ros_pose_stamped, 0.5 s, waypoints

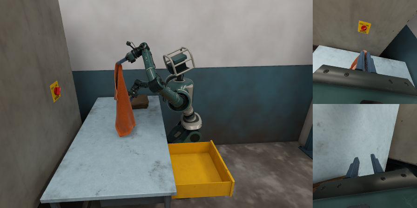R 505 -130 949, 53 32 -79, 68 40 61, 35. L 481 203 1392, 88 4 -47, 6 -100 1, 5. Base. Camera 199 1582 1686, 1 -91 -41, -100 -1 -1
right_pose: {position: {x: 0.5054, y: -0.1302, z: 0.9488}, orientation: {x: 0.470, y: 0.821, z: 0.284, w: 0.159}}
right_gripper: {position: 0.0350}
left_pose: {position: {x: 0.4812, y: 0.2027, z: 1.3920}, orientation: {x: -0.857, y: -0.026, z: -0.514, w: 0.010}}
left_gripper: {position: 0.0049}
base: {forward: 0.0000, left: 0.0000, turn_left: 0.000}

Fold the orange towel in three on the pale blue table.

right_pose: {position: {x: 0.5054, y: -0.1313, z: 0.9481}, orientation: {x: 0.469, y: 0.821, z: 0.285, w: 0.158}}
left_pose: {position: {x: 0.4812, y: 0.2027, z: 1.3921}, orientation: {x: -0.857, y: -0.025, z: -0.514, w: 0.010}}
left_gripper: {position: 0.0000}
base: {forward: -0.0001, left: -0.0001, turn_left: 0.000}
